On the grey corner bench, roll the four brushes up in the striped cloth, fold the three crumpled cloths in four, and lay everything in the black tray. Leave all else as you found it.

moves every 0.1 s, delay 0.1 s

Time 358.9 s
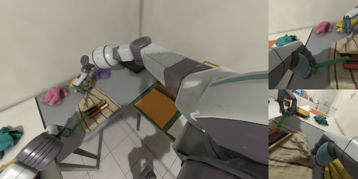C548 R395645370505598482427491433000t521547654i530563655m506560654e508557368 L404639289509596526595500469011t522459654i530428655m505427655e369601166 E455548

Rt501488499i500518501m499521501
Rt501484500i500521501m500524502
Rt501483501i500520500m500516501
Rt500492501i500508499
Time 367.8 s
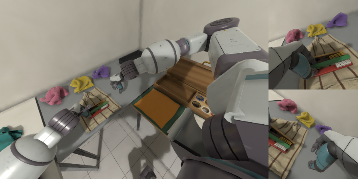C548 R467627361500600500429500570035t522530653i530586655m506586654e595537365 L418645321518596520574500433011t522459654i530429655m505427655e370604192 E455548

hold
hold
L500500500
Lt501491498i500507498m501503499
Lt500499500i500501500m500501500
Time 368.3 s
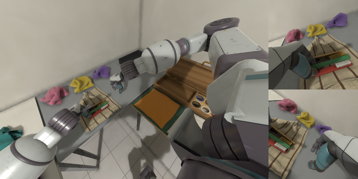C548 R467627361500600500429500570035t522530653i530586655m506586654e595537365 L418645321518596520574500433011t522459654i530429655m505427655e370604192 E455548

Lt500501500i500499500m500499500
hold
Lt500500499i500499500m500499500
Li500499500m500498500
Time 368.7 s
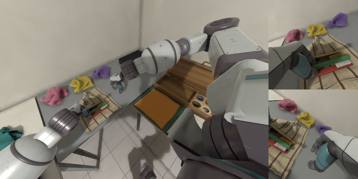C548 R467627361500600500429500570035t522530653i530586655m506586654e595537365 L418645321518596520574500433015t521461654i530427656m505426655e370604192 E455548

Lt500504500i500495500m500495500
Lt500508500i500490499m500491499
Lt500507500m500492499
Lt500502500i500495500m500496500
